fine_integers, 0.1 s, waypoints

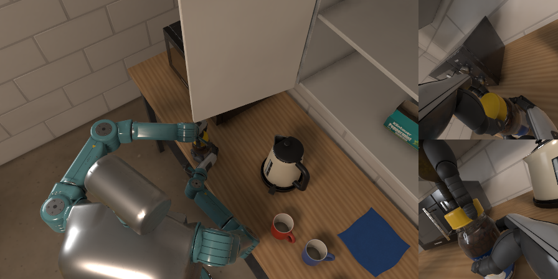R 540 -68 948, 76 55 -35, 58 -81 0, 64, tips 15 7 125, 20 85 125, 4 87 125. L 537 -72 1040, 0 0 -100, -100 5 0, 57, tips 17 -10 124, 20 -82 125, 4 -82 125. Camera -227 -322 2346, 50 14 -86, 22 -97 -3
53954,-6774,94767,-22130,-7155,-15456,6378,1528,720,12453,2046,8540,12522,421,8655,12530,53732,-7197,103975,-21589,22807,10,5684,1666,-981,12442,2015,-8152,12522,373,-8179,12490

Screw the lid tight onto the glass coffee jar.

53929,-6792,94780,-22153,-7032,-15469,4961,1829,4150,11929,2146,6436,12321,420,7448,12347,53723,-7107,103847,-13700,28328,-34,4256,1666,-4290,11742,1974,-5980,12134,455,-6922,12214
